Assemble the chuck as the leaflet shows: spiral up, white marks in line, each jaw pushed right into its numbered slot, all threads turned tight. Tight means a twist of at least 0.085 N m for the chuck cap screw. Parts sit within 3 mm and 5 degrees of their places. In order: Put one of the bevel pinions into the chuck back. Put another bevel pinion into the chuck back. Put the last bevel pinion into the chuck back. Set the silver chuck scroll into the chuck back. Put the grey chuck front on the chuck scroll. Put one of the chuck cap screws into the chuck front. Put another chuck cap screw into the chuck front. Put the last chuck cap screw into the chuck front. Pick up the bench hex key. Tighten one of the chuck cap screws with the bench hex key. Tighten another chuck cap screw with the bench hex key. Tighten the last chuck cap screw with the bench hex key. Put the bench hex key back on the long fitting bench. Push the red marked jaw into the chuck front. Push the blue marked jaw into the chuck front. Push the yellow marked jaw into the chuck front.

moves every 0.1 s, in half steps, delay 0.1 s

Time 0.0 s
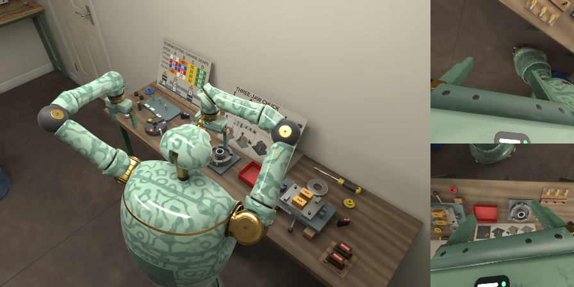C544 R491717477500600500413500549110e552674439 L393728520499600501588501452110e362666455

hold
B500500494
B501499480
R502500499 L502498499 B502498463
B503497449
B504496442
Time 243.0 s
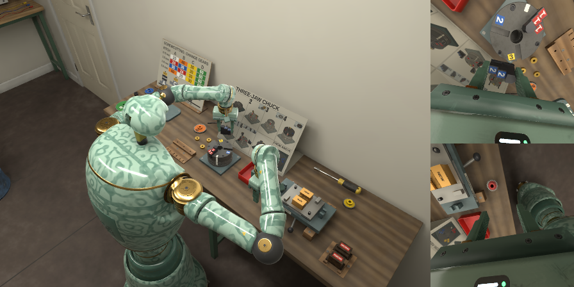C544 R538748434500600500430500429057e533719366 L509761534500600500402500518050e441719552

L569524419499506498500
L554554436501506497500
L529564466
L509558491
L499534503
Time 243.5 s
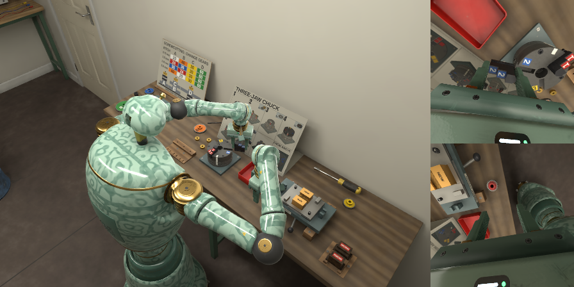C544 R538749434500600500430500429057e533719366 L521774520500600501403500522050e452727538

L498510501
hold
hold
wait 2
L498498501
L496498502
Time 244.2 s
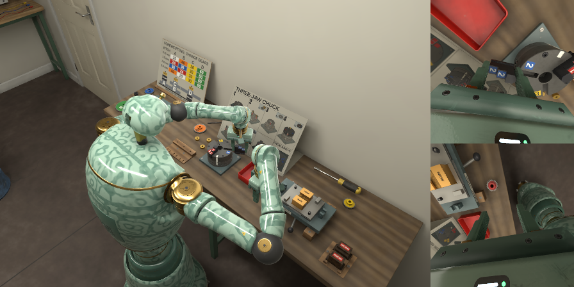C544 R538748434500600500430500429057e533719366 L521775520501600500403500522050e451728538

hold
hold
hold
L493500504500502500500
L488502507
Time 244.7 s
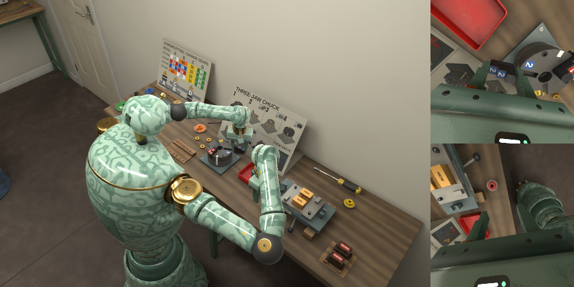C544 R538748434500600500430500429057e533719366 L521775521501600500403500523050e451728538

L491502505
L496500500
L496498500
L492498502
L491498500
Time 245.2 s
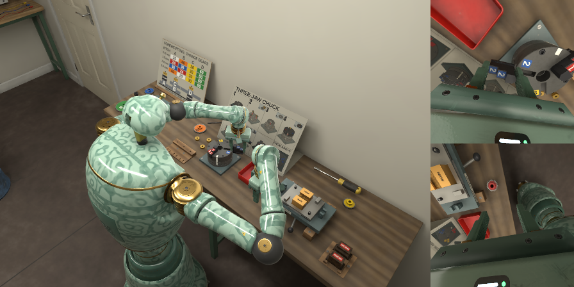C544 R538748434500600500430500429057e533719366 L519776522501600500403500523050e450729540

L493498499
hold
L496500500499500503500
L496502500
hold
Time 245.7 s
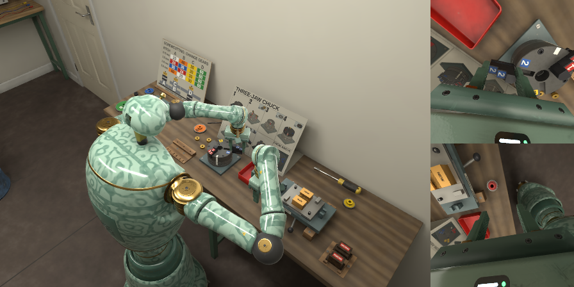C544 R538748434500600500430500429057e533719365 L518776522501600500403501523050e449729541

L496502500
L496502500
L496504500
hold
hold
L489502501500500504500
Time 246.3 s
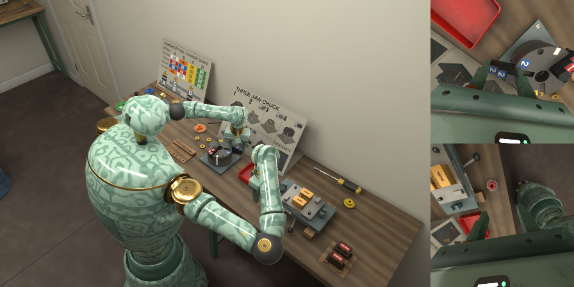C544 R538748434500600500430500429057e533719366 L518777522500600500403500523050e449729541

L481500503502500508500
L476498506502500508500
L471498509
L463498511
L458498511
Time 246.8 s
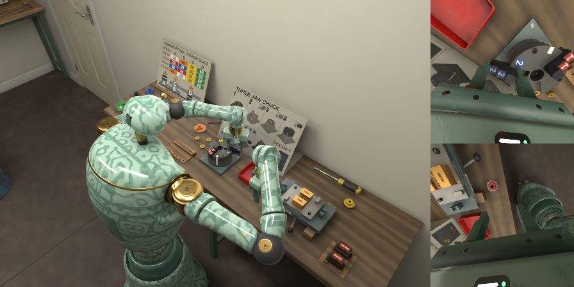C544 R538749434500600500430500429057e533719365 L514777523497600501403497524050e446729545

L462498510
L465498508
L467500507
L470500507
L478500505
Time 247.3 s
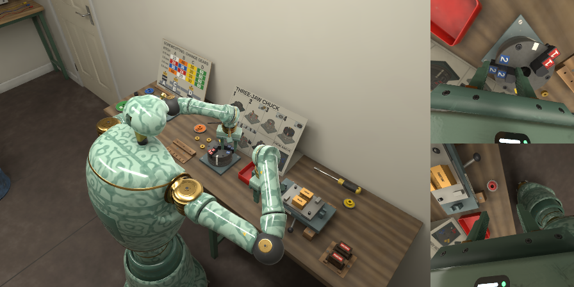C544 R538749434500600500430500429057e533719365 L508777524498600501403498523050e442729550

hold
L480500504
hold
L482500505
L490498503502500504500
L498498501499500498510
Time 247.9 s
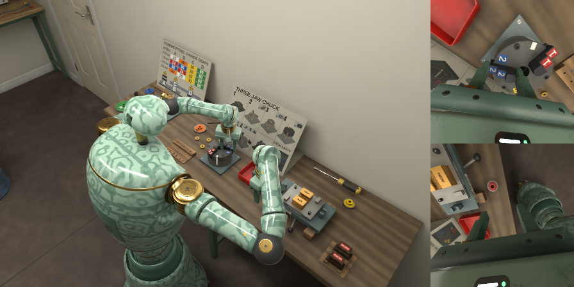C544 R539749434500600500430500429057e533719365 L508777524499600500403499523050e441730551

L500498500499500498507
hold
hold
hold
hold
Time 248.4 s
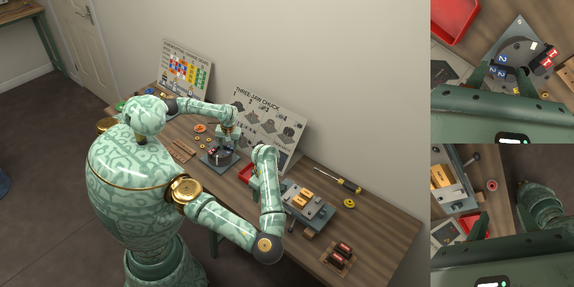C544 R538748434500600500430500429057e533719366 L508777524500600500403500523057e441730551

L499492498
L499464498
L493438504500498500500
L464442529500484500500
L431464556500470500509
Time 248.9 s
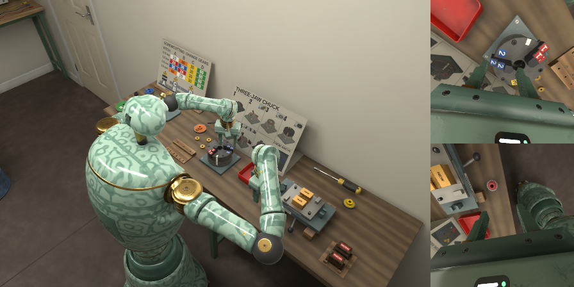C544 R538748434500600500430500429057e533719366 L506768525500600500402500521057e441725552

L409488575500460500500
L399504583499456503500
L398510584499456503500
L398512584498454501500e388506550
L398512584498454501500e387508539
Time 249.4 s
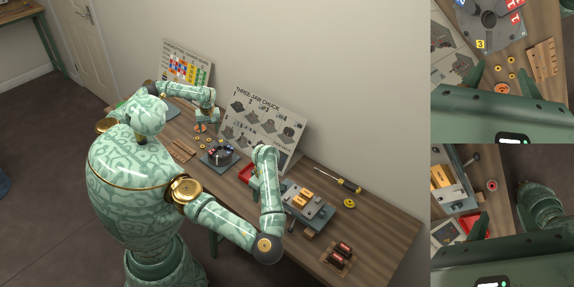C544 R538748434500600501430500429057e533719365 L482766546501600500401501483066e417719569

L399512585499454503500e386504529
L397512586501454502500
L398512584501456502500
L398512584498456501500
L398512584498454501500
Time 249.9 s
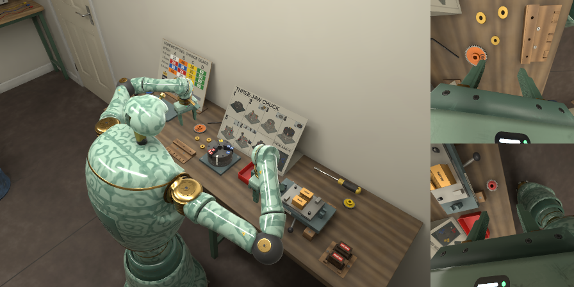C544 R538748434500600501430500429057e533719365 L451769571501600500420501440066e379721576

L399510585501454502500
L400510584501454502500
L399512583501456502500
L399512583501456502500
L402510583500456500500
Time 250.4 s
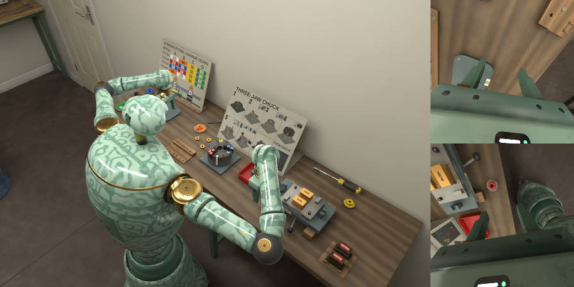C544 R538748434500600501430500429057e533719365 L423773594501600500452500412066e355722571

L402510583500456500500
L400510584501456502500
L400510584501454502500
L400510584501454502500
L400510584503456501500
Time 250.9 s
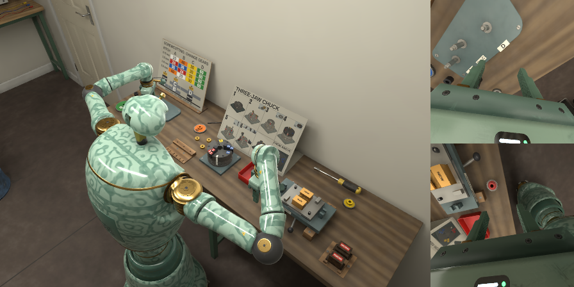C544 R538748434500600501430500429057e533719365 L396775617501600499493499400066e346723566

L402510583503456501500
L408512578501458502500
L432520558501470502500
L458526537503482501500
L481518520503492501500
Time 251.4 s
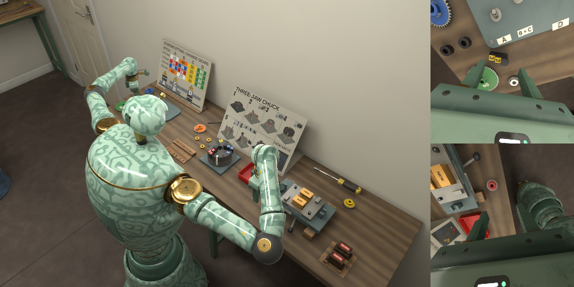C544 R538748434500600500430500429057e533719366 L375780635500600500525500403066e348725567

L497506506
hold
L502500499500500500500
hold
hold
hold
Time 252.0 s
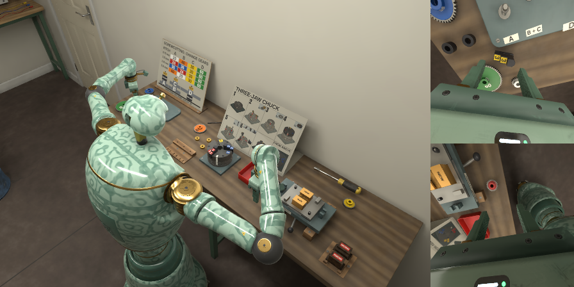C544 R538748434500600500430500429057e533719366 L374781635500600500526500404066e349725568

hold
L501498497
hold
L502500499
L502500499
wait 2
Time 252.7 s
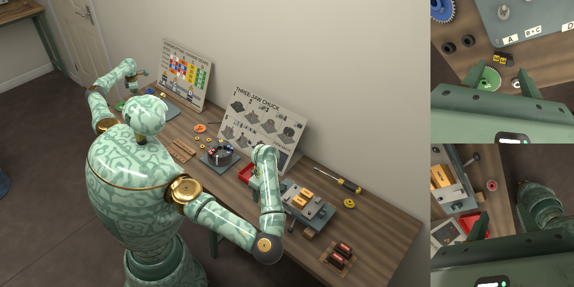C544 R538748434500600500430500429057e533719366 L374781635500600500526500404066e349725568

L502524499500496500500
L505550497500492500500
L505558497500494500500e506508503
L501550497
L499528498
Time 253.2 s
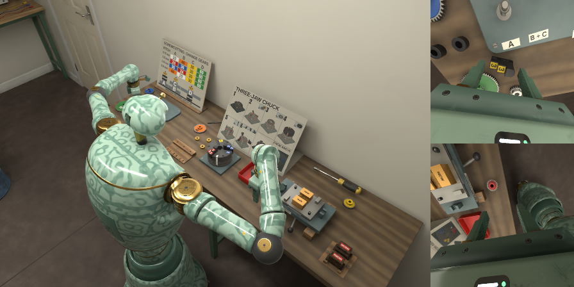C544 R538748434500600500430500429057e533718365 L375793635500600500530500405066e350727568

hold
L500500500
L500500500500500500460
L500500500500500500460
L500498500500500500460
hold
L499498498
hold
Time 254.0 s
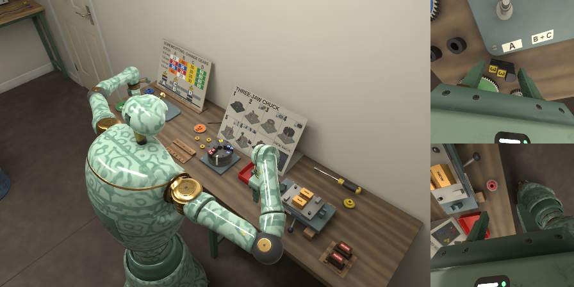C544 R538748434500600500430500429057e533718365 L375794635500600500530500405061e350728568

L499500498500500500460
L500500500500500500490
L498500501500500500490
L498500501500500500490
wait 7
L497500499
hold
hold
hold
L499468498
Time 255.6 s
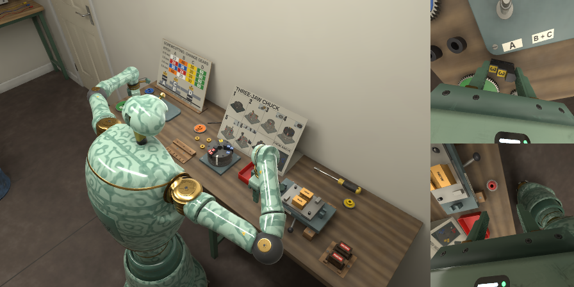C544 R538748434500600500430500429057e533718365 L375794635500600500530500405050e350728568

L506436494
L534424475
L563430452
L583450436
L596470426
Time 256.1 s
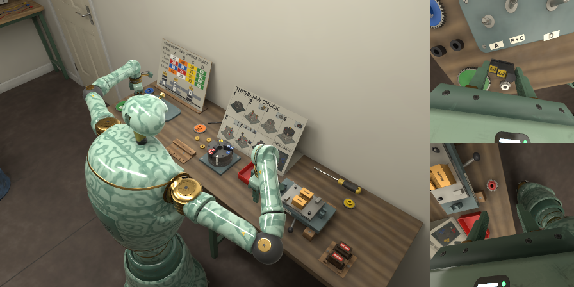C544 R538748434500600500430500429057e533718365 L384779628500600501530501405050e347724567

L600480424
L600482424
L603482423
L602482424e537490518
L601482422
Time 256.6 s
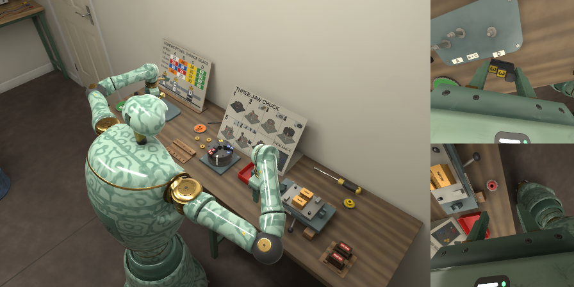C544 R538748434500600500430500429057e533718366 L414773606500600501530501405050e352722569

L601482422
L601482422
L600482424
L598482425
L600482424
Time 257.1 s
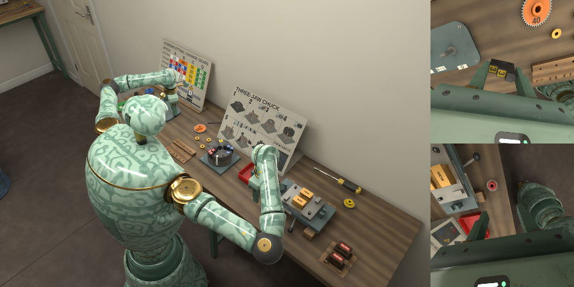C544 R538748434500600500430500429057e533718366 L439770588500600501530501405050e366720574

L599482423
L598482425499502498500
L598482425
L596482426
L596482426
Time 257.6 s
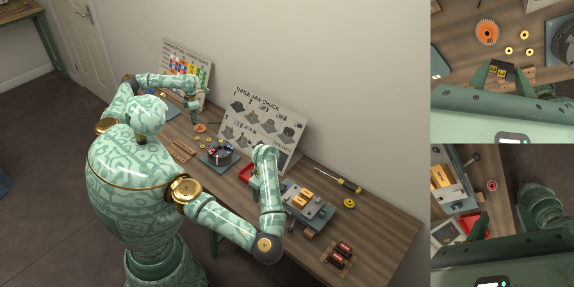C544 R538748434500600500430500429057e533718366 L469765565500600500529500404050e398714575

L596486426
L589508433
L575536445
L543552467
L513552491
